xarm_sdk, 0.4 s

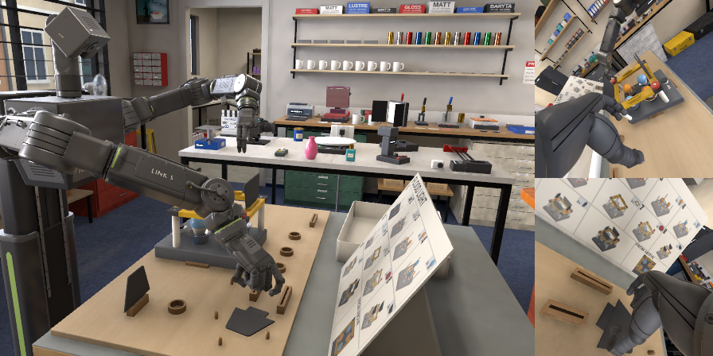R 680 -286 60, 0 0 -100, 96 -27 0, 33, tips 13 8 92, 13 71 93, 5 37 63, -8 34 56, -18 33 50. L 493 196 249, 0 0 -100, -26 96 0, 60, tips 13 -3 104, 20 -75 105, 5 -76 105, -8 -34 56, -18 -33 50. Base. Camera 859 -964 476, -23 94 -26, 97 25 3
right.set_servo_cartesian([679.6, -286.0, 59.7, 179.9, -0.1, 74.1])
right.set_gripper_position(350)
right.move_thumb(12.6, 7.8, 92.2)
right.move_index(12.7, 70.7, 93.1)
right.move_middle(5.1, 36.6, 62.6)
right.move_ring(-8.2, 33.7, 55.5)
right.move_little(-18.1, 32.8, 50.3)
left.set_servo_cartesian([493.0, 195.8, 249.5, -180.0, 0.1, -164.7])
left.set_gripper_position(633)
left.move_thumb(12.8, -2.8, 104.3)
left.move_index(19.6, -75.2, 105.2)
left.move_middle(5.1, -75.8, 105.0)
left.move_ring(-8.4, -34.0, 55.5)
left.move_little(-17.6, -33.1, 49.7)
base.move(0.0, 0.0, 0.0)

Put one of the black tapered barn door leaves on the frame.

right.set_servo_cartesian([679.2, -285.0, 32.8, 180.0, -0.1, 74.6])
right.set_gripper_position(356)
right.move_thumb(12.4, 7.4, 92.1)
right.move_index(12.7, 70.9, 93.0)
right.move_middle(5.1, 36.7, 62.1)
right.move_ring(-8.3, 34.1, 55.7)
right.move_little(-18.1, 32.8, 50.5)
left.set_servo_cartesian([493.2, 195.6, 249.5, -179.9, 0.1, -164.7])
left.set_gripper_position(635)
left.move_thumb(12.9, -2.9, 104.4)
left.move_index(19.6, -75.4, 105.2)
left.move_middle(5.1, -75.2, 104.9)
left.move_little(-18.1, -33.2, 49.2)
base.move(0.0, -0.1, 0.0)
